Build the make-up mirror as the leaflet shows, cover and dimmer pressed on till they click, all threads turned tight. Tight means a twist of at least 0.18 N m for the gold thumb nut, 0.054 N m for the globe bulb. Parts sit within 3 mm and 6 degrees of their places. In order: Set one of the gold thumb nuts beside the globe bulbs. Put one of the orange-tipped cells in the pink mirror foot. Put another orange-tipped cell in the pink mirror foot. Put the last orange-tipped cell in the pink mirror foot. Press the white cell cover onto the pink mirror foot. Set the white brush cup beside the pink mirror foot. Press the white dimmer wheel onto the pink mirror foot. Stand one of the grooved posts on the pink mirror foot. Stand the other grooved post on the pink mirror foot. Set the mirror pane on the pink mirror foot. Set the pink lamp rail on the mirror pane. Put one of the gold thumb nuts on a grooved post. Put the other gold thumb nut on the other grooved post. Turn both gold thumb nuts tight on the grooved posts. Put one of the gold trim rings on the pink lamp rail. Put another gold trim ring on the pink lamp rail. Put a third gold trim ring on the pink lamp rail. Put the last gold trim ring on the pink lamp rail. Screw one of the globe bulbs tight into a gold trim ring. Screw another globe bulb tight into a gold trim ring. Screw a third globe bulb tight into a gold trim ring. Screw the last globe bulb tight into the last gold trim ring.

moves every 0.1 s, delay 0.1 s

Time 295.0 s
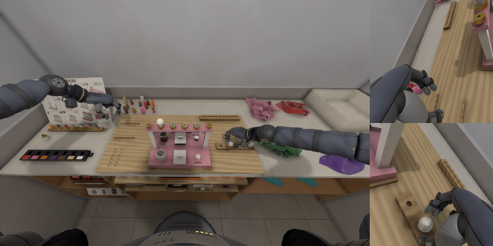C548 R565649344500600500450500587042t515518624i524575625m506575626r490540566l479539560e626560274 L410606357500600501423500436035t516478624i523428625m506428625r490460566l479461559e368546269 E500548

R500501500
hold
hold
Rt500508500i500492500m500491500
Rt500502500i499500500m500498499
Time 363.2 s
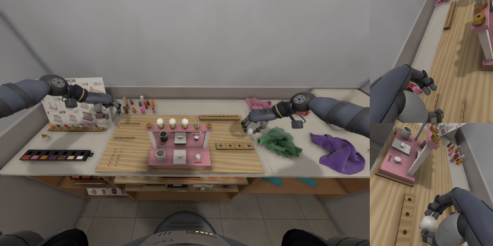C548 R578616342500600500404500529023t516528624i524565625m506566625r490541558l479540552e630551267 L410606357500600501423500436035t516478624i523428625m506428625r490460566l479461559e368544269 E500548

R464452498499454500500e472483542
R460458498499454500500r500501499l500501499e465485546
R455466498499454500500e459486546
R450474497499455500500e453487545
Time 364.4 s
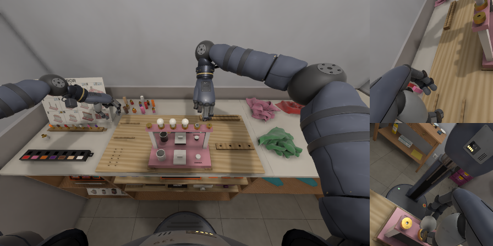C548 R518589339500600500503500400023t515528624i524565625m506565625r490543556l478542551e572540313 L410606357500600501423500436035t516478624i523428625m506428625r490460566l479461559e368545269 E500548

R492512499500493500500
R498506500
hold
hold
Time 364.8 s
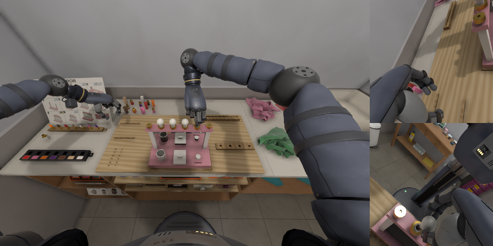C548 R512593338500600499517499402023t515528624i524565625m506566625r490543556l478542551e564542314 L410606357500600501423500436035t516478624i523428625m506428625r490460566l479461559e368545269 E500548

hold
R501502501
R503504502
R503505501
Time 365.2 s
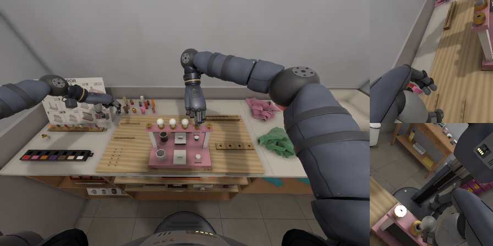C548 R513594339500600500517500401023t515528624i524565625m506566625r490543556l478542551e565543315 L410606357500600501423500436035t516478624i523428625m506428625r490460566l479461559e368545269 E500548

R501505500
R500505500
R500504500
hold
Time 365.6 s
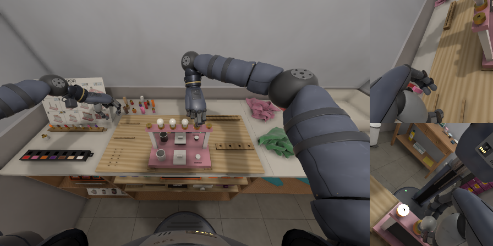C548 R513596339500600500517500401023t515528624i524565625m506566625r490543556l478542551e565544315 L410606357500600501423500436035t516478624i523428625m506428625r490460566l479461559e368545269 E500548

hold
Rt501510497
hold
R500500500500502500500t501511497i499497499m500493497
R500500500500515500500t501512497m500492497
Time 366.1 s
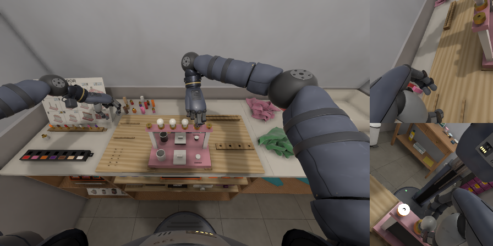C548 R513596339500600500517500401023t515528624i524565625m506566625r490543556l478542551e565544315 L410606357500600501423500436035t516478624i523428625m506428625r490460566l479461559e368545269 E500548

R500500499500530500500t501510498m500493498e522501496
R500501499501542500500
R500501500501550500500e543499489
R500501500500553501500t500511497m500493497
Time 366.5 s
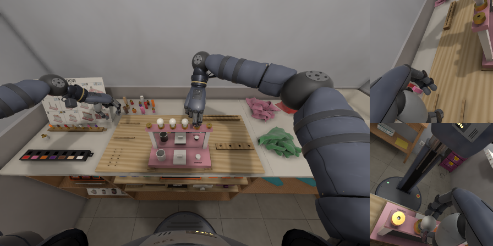C548 R513596339501600500469501405023t516528624i524565625m506565625r490543556l478542551e573544313 L410606357500600501423500436035t516478624i523428625m506428625r490460566l479461559e368545269 E500548

R499501500500553501500t500513497i499496499e547495482
R499501500500553500500t500514496m500492497
R499501500500553500500t500515496i499495499e541488477
R499501500500553501500
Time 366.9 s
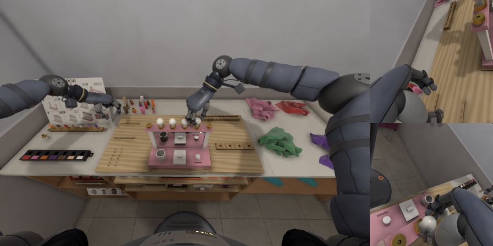C548 R513597339501600500407501463022t516528624i523565625m506565625r490543556l478542551e596541304 L410606357500600501423500436035t516478624i523428625m506428625r490460566l479461559e368545269 E500548

R499501501500551501500e527475477
R499501501500545501500
R499501501500538501500e502461485
R499501501500535501500
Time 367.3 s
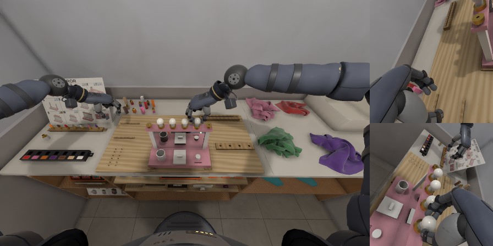C548 R512597339500600500403500523022t516528624i523565625m506565625r490543556l478542551e603533298 L410606357500600501423500436035t516478624i523428625m506428625r490460566l479461559e368545269 E500548

R499501501500532500500
R499501501500529500500e474454491
R500501501500527500500e476465494
R500501501499526499500e487488500
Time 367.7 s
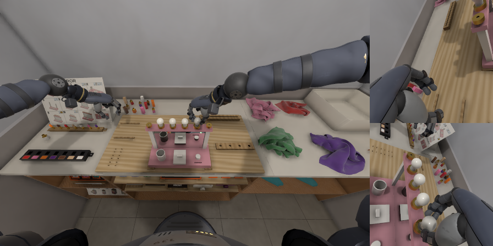C548 R512597339499600500422499563022t515528624i523565625m506565625r490543556l478542551e597514293 L410606357500600501423500436035t516478624i523428625m506428625r490460566l479461559e368545269 E500548

R500502501499532499500t500513497i499497499e498511509
R500502502500539500500t500514496i499496499e498521515
R501501503501545501500
R501501502500550500500
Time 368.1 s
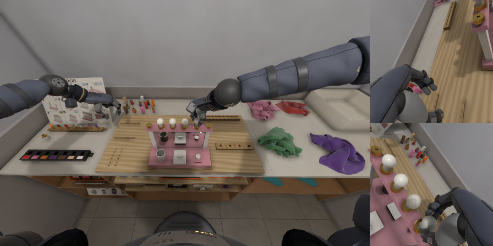C548 R512597339499600500470500595022t516528624i523565625m506565625r490543556l478542551e591515296 L410606357500600501423500436035t516478624i523428625m506428625r490460566l479461559e368545269 E500548

R500501502500554499500
R501502502500555499500e449494517
R501502501500551500500
R502501501500543500500
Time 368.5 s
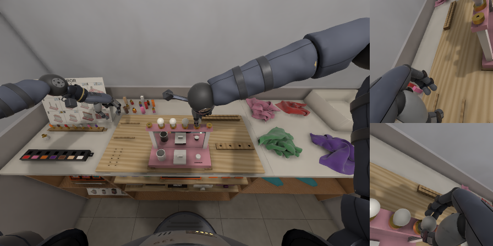C548 R513597339499600501536500593022t515528624i523565625m506565625r490543555l478542551e578513302 L410606357500600501423501436035t516478624i523428625m506428625r490460566l479461559e368545269 E500548

R502501500499531499500e479514512
R502501500499516499500
hold
hold
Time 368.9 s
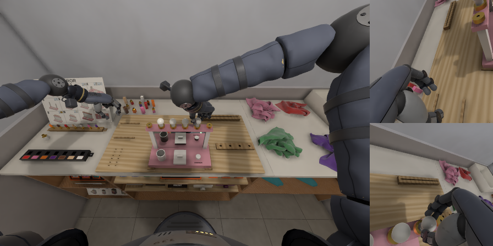C548 R513597339500600501567500574022t515528624i523565625m506565625r490543556l478542551e568516306 L410606357500600501423500436035t516478624i523428625m506428625r490460566l479461559e368545269 E500548

hold
Rt500509498i500498499m500495498
Rt500502500i500499500m500499500
R501501501499499500500t500499500i500501500m500501500
R501501500499496500500t500498500i500503500m500503500
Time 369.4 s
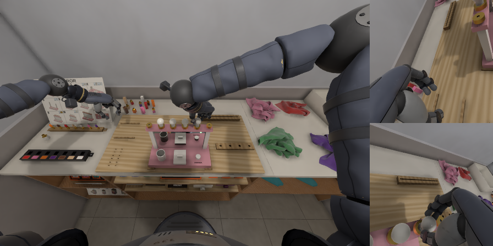C548 R513597339500600501567499574024t515526624i523565625m506565625r490543555l478542551e568516306 L410606357500600501423500436035t516478624i523428625m506428625r490460566l479461559e368545269 E500548

R501501500499484500500
R501500500500470500500
R500500499500458500500
R500500499500450500500e545503486
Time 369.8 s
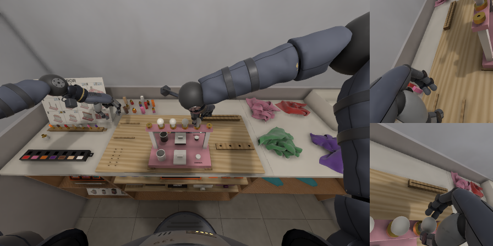C548 R513597339500600500541500591029t515524624i523568625m506568625r490543555l478542551e574516305 L410606357500600501423501436035t516478624i523428625m506428625r490460566l479461559e368545269 E500548

R501500499500447500500
R501499499500448500500t500501499e546510482
R500499500500453500500
R500500500500457501500e524502486
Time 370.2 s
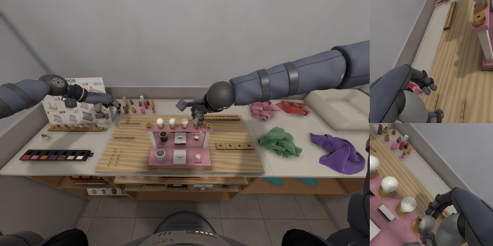C548 R512597339501600500467500595029t515524624i524568625m506568625r490543555l478542551e592519298 L410606357500600501423500436035t516478624i523428625m506428625r490460566l479461559e368545269 E500548

R500500500500461501500
R499498500500465501500m500501500r500498502l500499502
R499499500500468501500t500500501i500501500r500498504l500498503e514520500
R500499501501468501500e516537504
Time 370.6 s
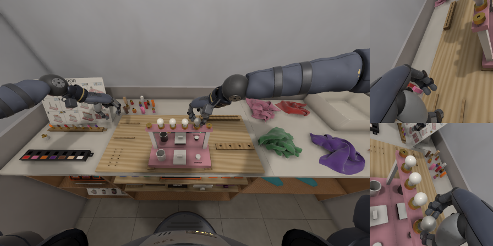C548 R512597339500600500423500563029t515525624i524568625m506569625r490542557l478541552e600521294 L410606357500600501423501436035t516478624i523428625m506428625r490460566l479461559e368545269 E500548

R501500501501466500500e514551508
R501501500500464500500e506554511
R501500500500461500500e495550514
R501500500500455499500
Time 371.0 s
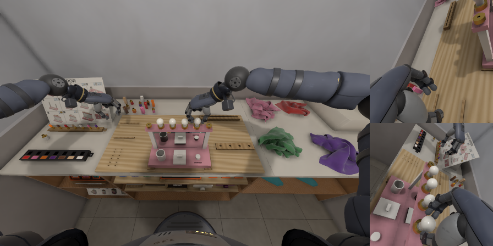C548 R512597339500600500402500518030t515524624i524569625m506569625r490541559l478540554e605539297 L410606357500600501423500436035t516478624i523428625m506428625r490460566l479461559e368545269 E500548

R500500500500449499500r500500502l501500502
R499500500501447500500r500500503
R499500500501446500500r500500504e459508522
R500500500500446500500l500500502e454501521
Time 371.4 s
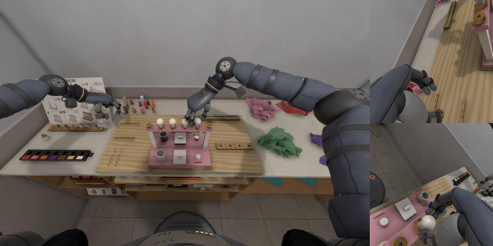C548 R513597339500600500415500447029t515525624i524569625m506569625r490541562l479540555e595551305 L410606357500600501423500436035t516478624i523428625m506428625r490460566l479461559e368545269 E500548

R501499500500446499500e451492519
R501500500501447499500r500500502l500500502
R500499500501449499500i500501500l500500502e457485510
R500500500501456499500e465482506
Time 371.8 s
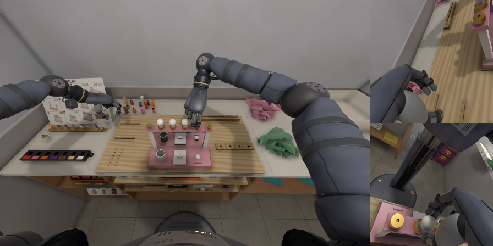C548 R513597339498600500486499401029t515525624i524569625m506569625r490541565l478540558e572550314 L410606357500600501423500436035t516478624i523428625m506428625r490460566l479461559e368545269 E500548

R501499501501467499500r500499501e474480503
R501500500501482499500l501499501
hold
hold
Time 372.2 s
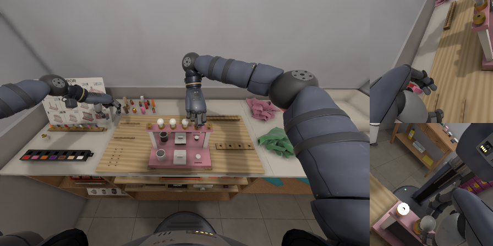C548 R513597339499600500517500401030t515525624i524570625m506569625r490540566l479539559e565544315 L410606357500600501423500436035t516478624i523428625m506428625r490460566l479461559e368545269 E500548

R501500501500500499500
hold
hold
Rt500505500i500497500m500496500
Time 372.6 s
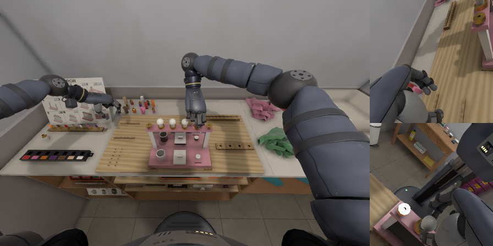C548 R513597339500600500517500401030t515525624i524570625m506569625r490540566l479539559e565544315 L410606357500600501423500436035t516478624i523428625m506428625r490460566l479461559e368545269 E500548

R500500500
Rt500505500i500497500m500495500
R499500500500501500500t499500500i500497501m500501500
R499500500500502500500i500497501
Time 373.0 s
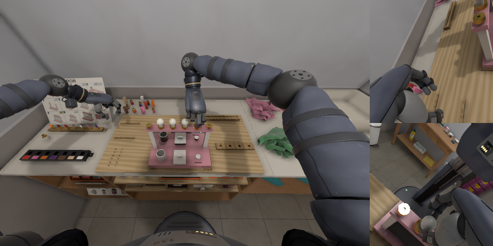C548 R513597339500600500517500401025t515527625i524567625m506567626r490540566l479539559e565544315 L410606357500600501423500436035t516478624i523428625m506428625r490460566l479461559e368545269 E500548

R500500500500505500500t500502499i500501500m500498499
R500500500500517501500t500509498i500498499m500495499r500500499l500500499e512498498
R500500499500530501500t501514497i499495498m500493498r500500497l500500497
R501500499500543500500t501512497l501500497
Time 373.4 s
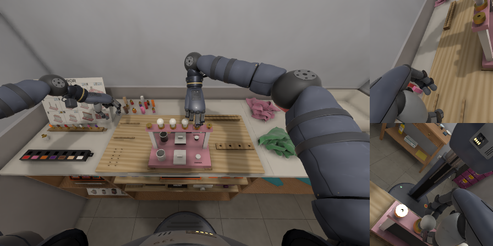C548 R513597339500600500499500400023t515529624i524567626m506566625r490540565l479539559e567544314 L410606357500600500423500436035t516478624i523428625m506428625r490460566l479461559e368545269 E500548

R501500499500550500500i499494498r500500497e543499489
R501500499500553501500r500500497l501501498
R500500499500554501500t502513496i499493498m500494498l500500498e548494481
R500500499500554500500t502515496m500493498r500500497l500500498
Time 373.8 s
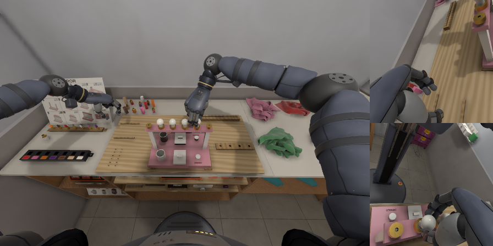C548 R513597339500600500432500426022t515529624i524566625m506566625r491540562l479540555e583544310 L410606357500600501423500436035t516478624i523428625m506428625r490460566l479461559e368545269 E500548

R499499499500553500500t502516495i499492498r500500497l500500498e539486477
R499500500500551501500m499493497l500501498
R499500500500550501500r499501498l500501498e522473479
R499499500500544501500
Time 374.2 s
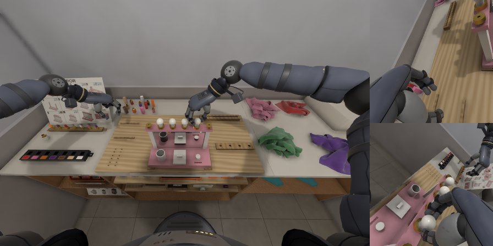C548 R513597339501600500400501503021t515529624i524565625m506565625r490540558l479540553e602535299 L410606357500600501423500436035t516478624i523428625m506428625r490460566l479461559e368545269 E500548

R498499500500537501500e502461485
R498499500500534501500m500493498r500501499l500501499e488453488
R498499500500531500500
R498499500500528500500
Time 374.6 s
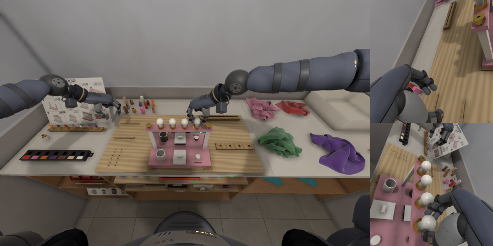C548 R512597339500600500412500547021t515529624i524565625m506565625r490541557l478541552e601522294 L410606357500600500423500436035t516478624i523428625m506428625r490460566l479461559e368545269 E500548

R499499500500526500500t503516496r500501499e477468494
R499500500500525500500e488489500
R498500501500528499500e498508507
R499500502500537500500e498520514
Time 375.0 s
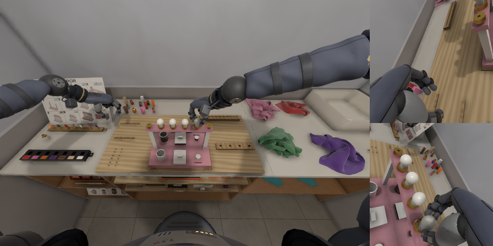C548 R513597338500600500436500576021t515529624i524565625m506565625r490542556l478541551e594509292 L410606357500600501423500436035t516478624i523428625m506428625r490460566l479461559e368545269 E500548

R499500502501546500500
R498500502501551500500
R498500502500554499500
R498500502500555499500e448493516
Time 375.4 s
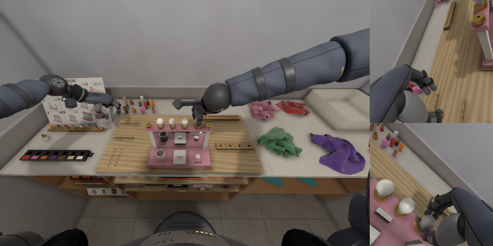C548 R512597339499600500497500600021t515529624i524565625m506565625r490542556l478541551e587513298 L410606357500600501423500436035t516478624i523428625m506428625r490460566l479461559e368545269 E500548

R499500502500553499500
R499499501500545500500e465511515
R499500501500536500500
R500500501500521499500
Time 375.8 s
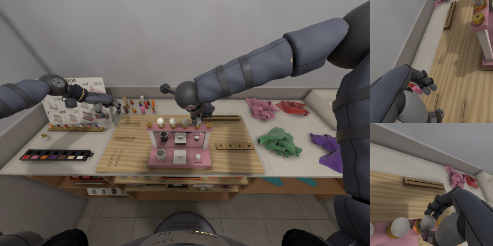C548 R513597339499600501567500574021t515529624i524565625m506565625r490542556l478541551e567515305 L410606357500600501423500436035t516478624i523428625m506428625r490460566l479461559e368545269 E500548

hold
hold
hold
Rt502512497i498494498m500495498r500501499
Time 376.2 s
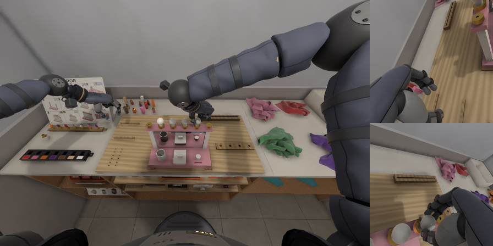C548 R512597339500600501571499570021t515529624i524565625m506565625r490542556l478541551e566515306 L410606357500600501423500436035t516478624i523428625m506428625r490460566l479461559e368545269 E500548

Rt501504499i499498499m500498499r500501500
R500500500500499500500t500499500i500501500m500501500r500499500
R500500500500496500500t500498500i501502500m500502500r500499500
R500500500500483500500t500497500i501503500m500503500
